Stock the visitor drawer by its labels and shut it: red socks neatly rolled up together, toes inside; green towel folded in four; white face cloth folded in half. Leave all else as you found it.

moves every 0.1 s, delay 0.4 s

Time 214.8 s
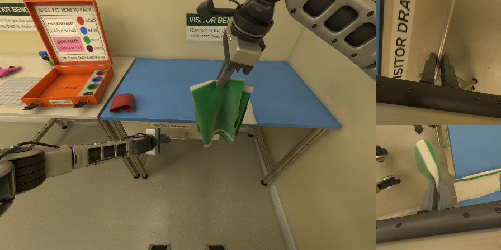C549 R520557334481596522506479598007e591534295 L470653362531567568496572431012e411575283 E500548

L497500455493501501500
L497500451493501500500
L497500447492500500500e480494485
L497500445491500501500e482493486
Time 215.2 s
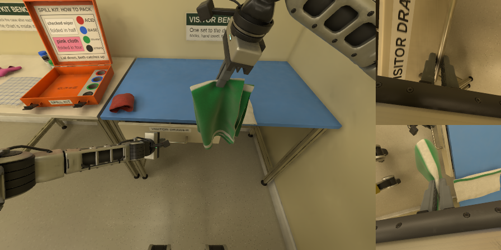C549 R520557334481596521506479598007e591534295 L469653351530570565496569427012e404575278 E500548

L497501444491500501500e484495485
L496501443491501501500
L496501443491501501500
L497502444491500501500
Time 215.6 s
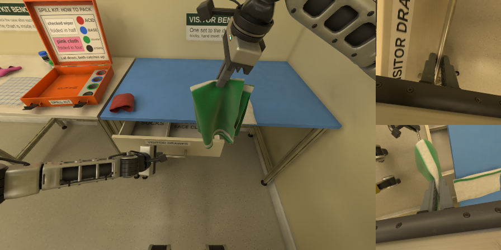C549 R520557334481596521506479598007e591534295 L468653331530576558496561421012e395573271 E500548

L497502446492500501500
L497502447492501501500
L497502451492501501500
L497502456492500501500e494498490
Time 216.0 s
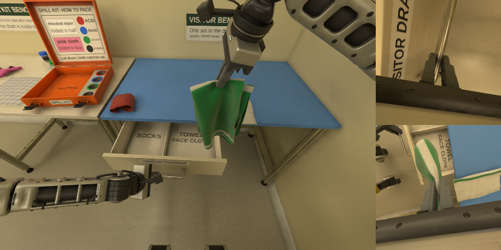C549 R520558334481596521506479598007e591534295 L467653310529582549495553415012e390573265 E500548

L498503462493500501500e496499493
L498503468494500501500
L499503480
L499503492
